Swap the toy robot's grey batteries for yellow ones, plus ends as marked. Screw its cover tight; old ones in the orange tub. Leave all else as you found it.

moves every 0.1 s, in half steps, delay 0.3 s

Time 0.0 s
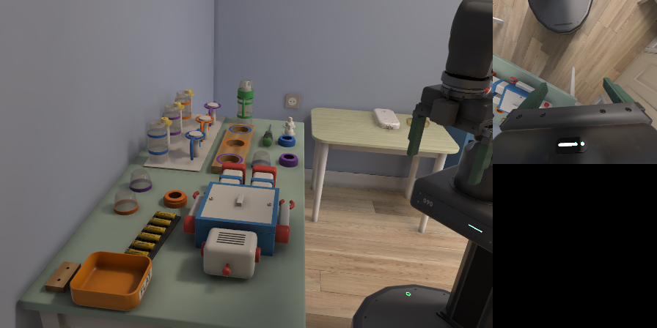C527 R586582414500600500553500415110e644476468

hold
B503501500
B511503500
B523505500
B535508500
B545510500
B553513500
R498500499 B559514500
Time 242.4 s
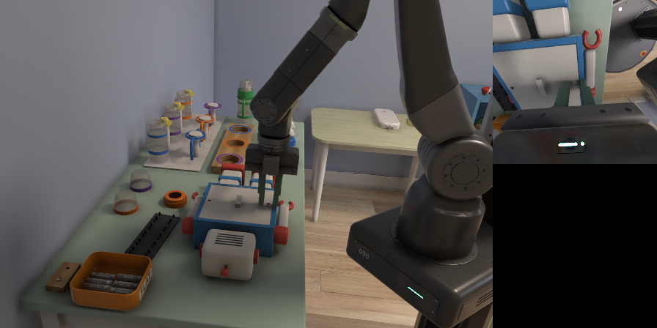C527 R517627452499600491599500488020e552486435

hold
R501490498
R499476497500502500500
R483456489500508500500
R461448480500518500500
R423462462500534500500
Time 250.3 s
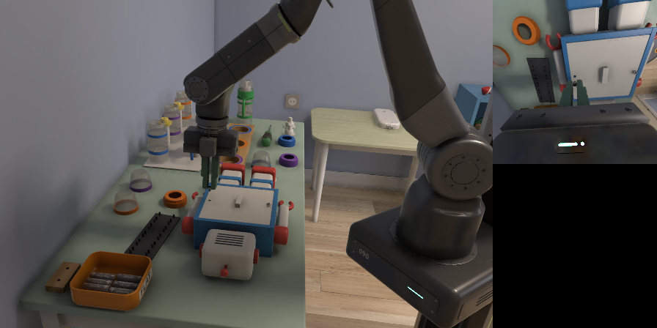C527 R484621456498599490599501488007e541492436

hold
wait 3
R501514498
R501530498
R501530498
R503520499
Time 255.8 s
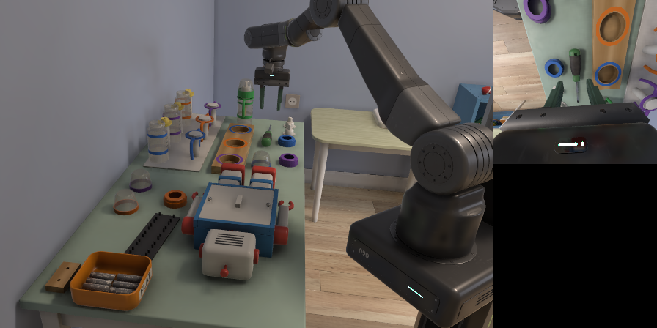C527 R524619588500600500401500512044e553526506

hold
R499498497
hold
R496498495
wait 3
R497526485
R495552470500502500500
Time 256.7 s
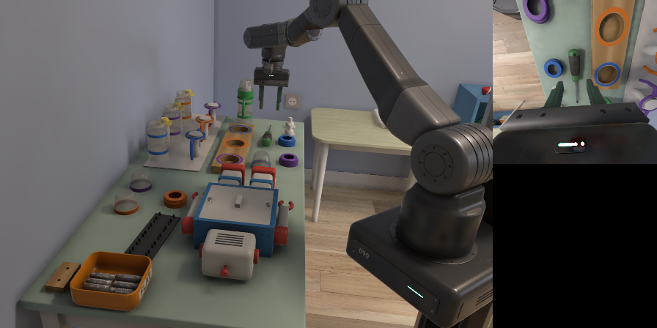C527 R523619588500600500401500511044e552526506

R492574460500504500500
R494580461
R496580469499502502500
R497570480
R497558492
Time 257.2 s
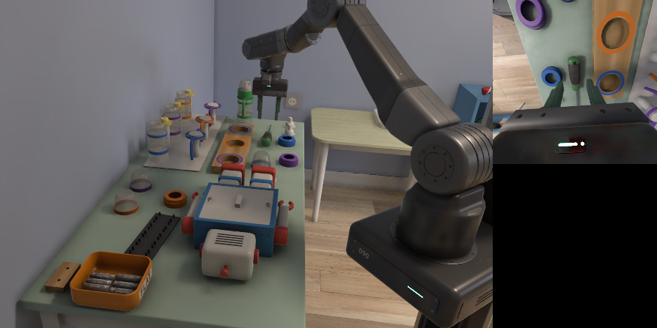C527 R522631582500600500401500513044e550528505

R500548496
R501528498
hold
hold
hold
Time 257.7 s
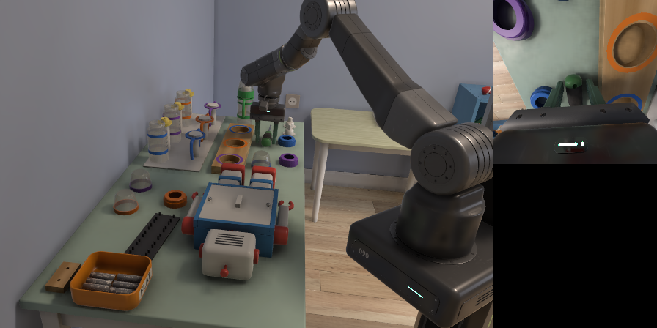C527 R521647579499600499401500514044e547534508

hold
R501498498500500500485
hold
hold
hold
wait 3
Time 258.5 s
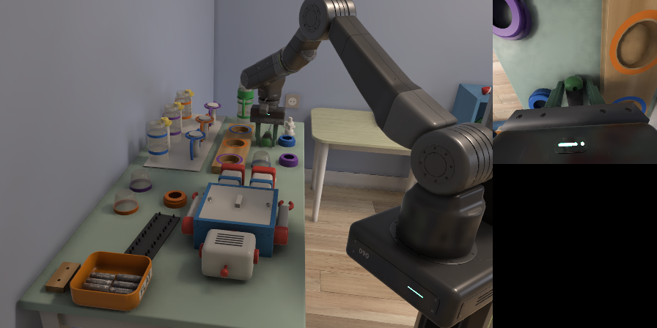C527 R521648579499600499401499514033e547534508

R499498497501500498495
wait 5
R503498499
hold
hold
hold
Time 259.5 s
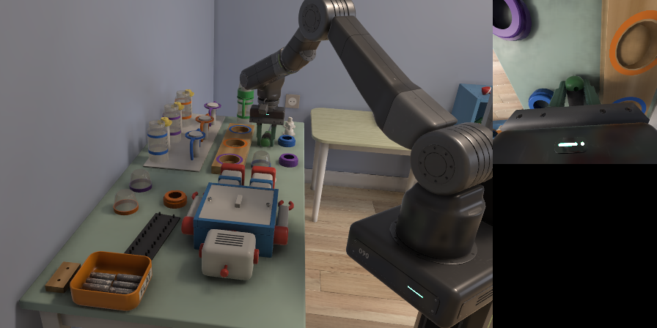C527 R521648579500600500401500514033e547534508

R499466497
R499430497
R500398496499500502500
R499384488496502503500
R497378467490504506500
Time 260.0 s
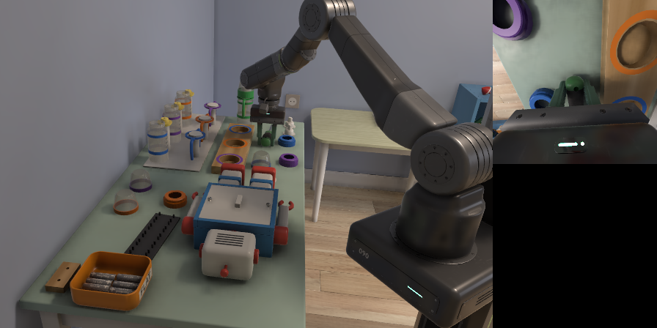C527 R521643579500600500401500514033e548530506

R495384441482506509500
R493396415476508512500
R491406401469510516500
R490410393467512516500
R489410391464512517500
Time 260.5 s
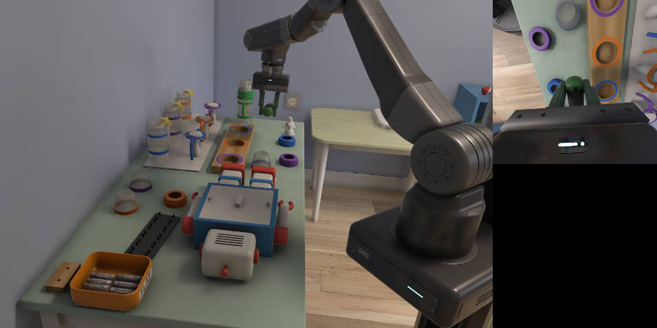C527 R521614570494599491402496517033e555513496

R489412388464512517500
R489418386464512517500
R488434376460514520500
R488452367458516521500
R488472363455516522500
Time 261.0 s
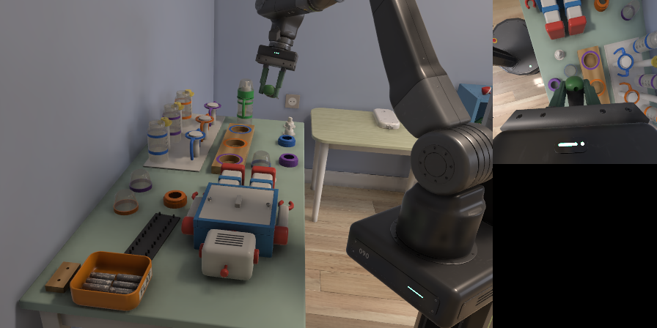C527 R518590542477590463405489530033e564497483

R486484362454516523500
R486492362454516523500
R486494362454516523500
R487494365454516523500
R489492366455516522500
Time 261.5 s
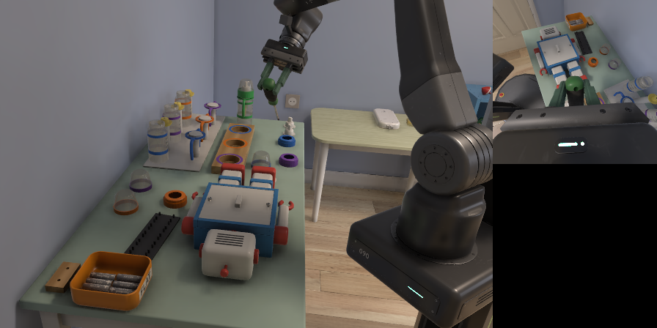C527 R515581507455564438414486549033e572489472

R488492367455516522500
R489494370455516522500
R490494384460514520500
R493496401467512516500
R496504430476508512500
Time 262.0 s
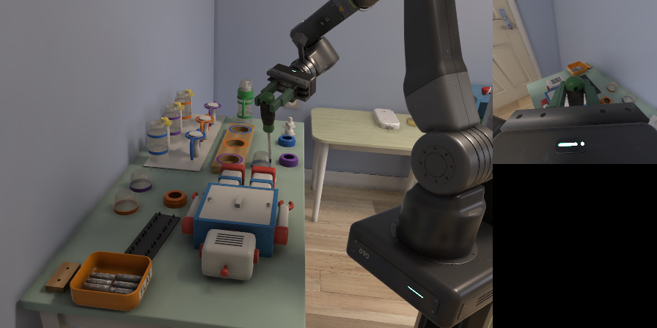C527 R511579472435524428424492565033e573487467

R497512458486504506500
R499520481494502503500
R500524491
R502526496
R501524498501500498500
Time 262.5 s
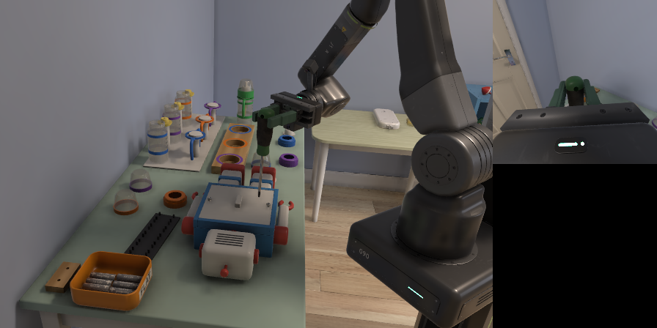C527 R510580453428500430430500572033e567490471

R505520503508500489500
R508522506518500478500
R510524507533500467500
R511526510543500457500
R510524507547500453500
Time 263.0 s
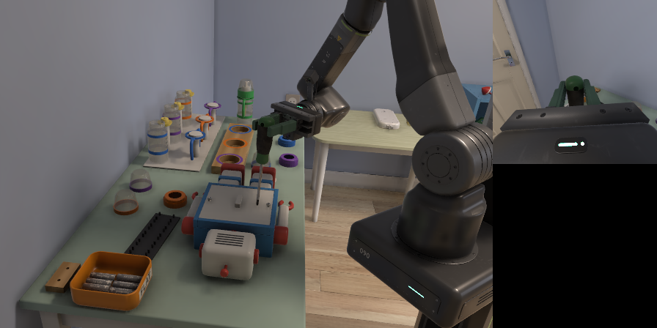C527 R511584454428503431431500572033e567490471

R508522506550500452500
R505518503550500452500
R504514502550502452500
R503512504550502452500
R504512505548502451500
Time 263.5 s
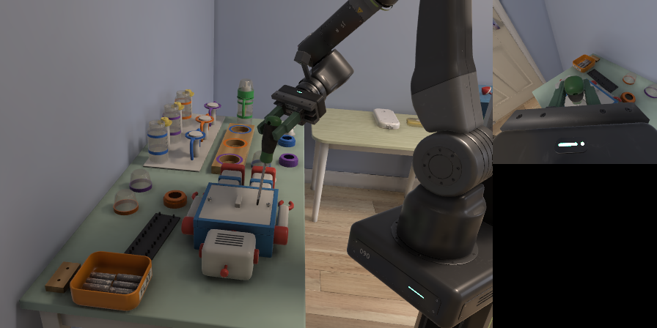C527 R514588456440553440430501571032e581478445

R504510505547502453500
R504508505545500456500
R503506504539500464500
R501504503530500473500
R501502503517500484500
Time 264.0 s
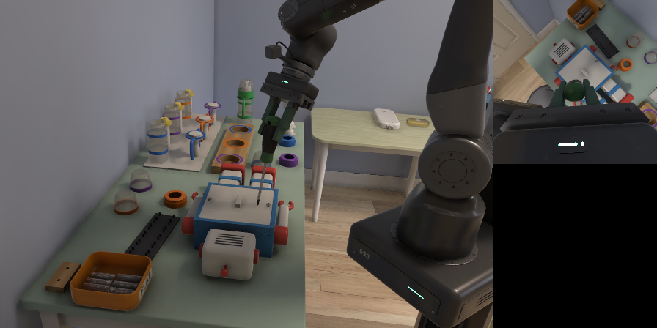C527 R515590457471591471430501572032e589476431

hold
hold
hold
R502504501504500497500
hold
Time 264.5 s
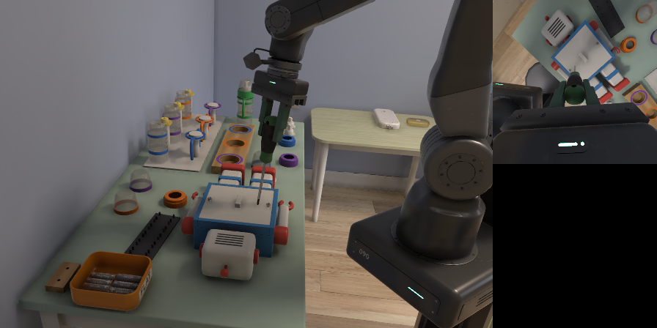C527 R515590458487598487430500572031e587476430

hold
R502504501
R503504504
R504504505
R504504505
R505504503
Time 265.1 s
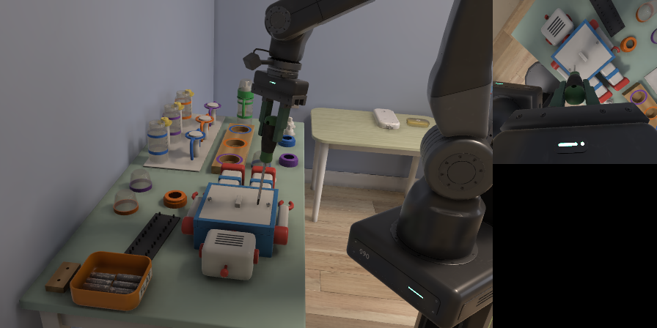C527 R515590458487598487430500571031e587476430

hold
hold
hold
hold
hold
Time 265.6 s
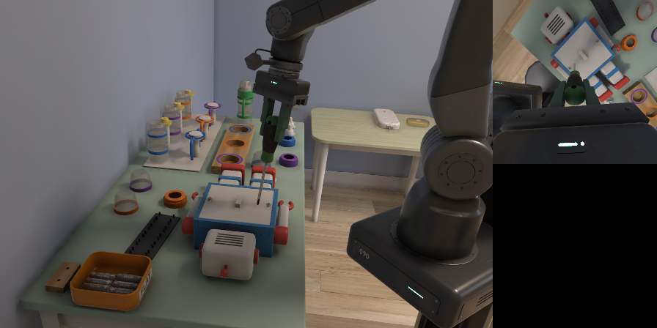C527 R516590459488598487430500572031e587476430

hold
R500488500502502501490
R501474498502496501500
R502468496504466502500
R503472495505432503500
R501484494507406504500
R501494494509394505500
R504498493509390505500
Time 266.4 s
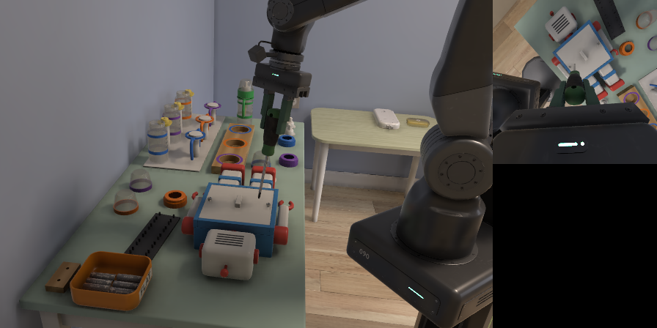C527 R516585458490599487415498552031e590475429

R505498494509388505500
R505500496509388505500
R503500495509388505500
R503500495509388505500
R503498495509388505500
